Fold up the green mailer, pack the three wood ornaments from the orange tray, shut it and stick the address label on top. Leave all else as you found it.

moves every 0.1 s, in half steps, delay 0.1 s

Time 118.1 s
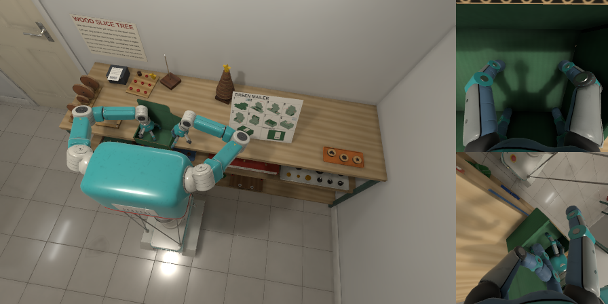C563 R443813429444583504419444520000t500523584i573500623m500512625r429500625e535781399 L392842452500600501415501447110t500561623i561500624m500438624r439500624e322776435

R541496526498502560500
R533496536495500561500 Lt500497501i494500501
R527496539495502556500 Lm500500499r507500501
R515498544495502538500
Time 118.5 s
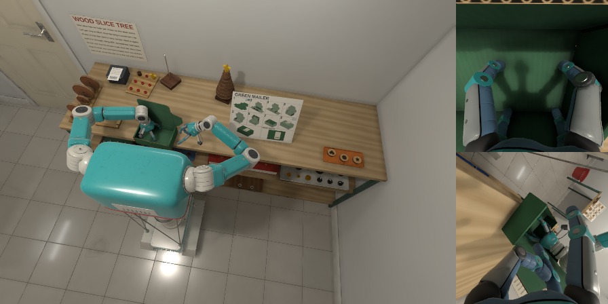C563 R449812435417555502447419523000t500523584i573500623m500512625r429500625e543792382 L392842452500600501415500447109t500561623i561500623m500438623r439500624e323776435

R500500547496500520500
R474498536498498508500
R456498520 Li495500502
R455500499500500500500 Lt500498501m500498500
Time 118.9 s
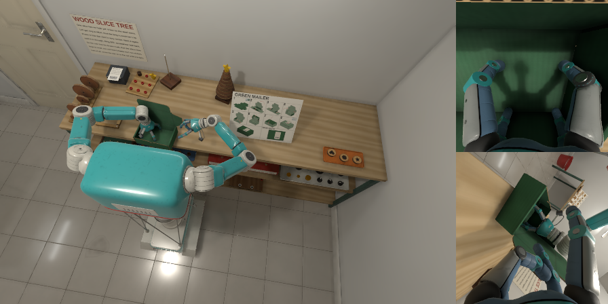C563 R444811442412547501455414525000t500523584i573500623m500512625r429500625e537796386 L392842452500600500415500447108t500561623i561500623m500439623r438500623e323776435

R464500483
R476500465
R482500452 Lt500498500
R481500451 Li495500501
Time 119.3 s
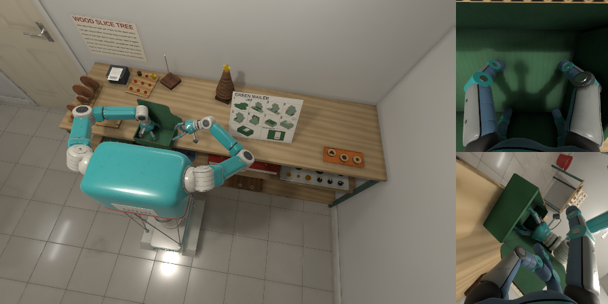C563 R439811435412547502455414525000t500523584i573500623m500512625r428500624e537797384 L392842452500600500415500447109t500561624i561500623m500439623r438500623e323776435

R476500456 Lt500499500r507500502
R481500472r505500502 Lr507500502
hold
Rr508500504 L491534495i496500502
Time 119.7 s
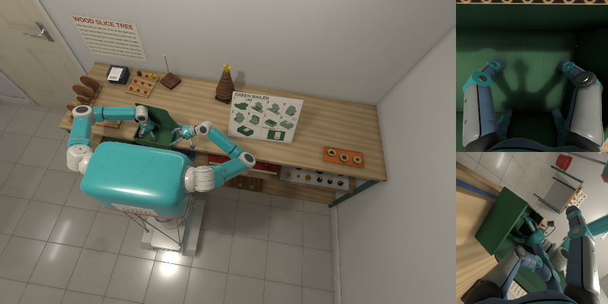C563 R436812429412547502455414525000t500523584i573500623m500512625r421500621e538798382 L392842452500600501415500447109t500561623i561500623m500439623r438500623e323776435

Rr507500504 Lm500497500
R494498499 Lt500500501
R477498492500500500500
R456498488500502500500r507500504 Lm500497499
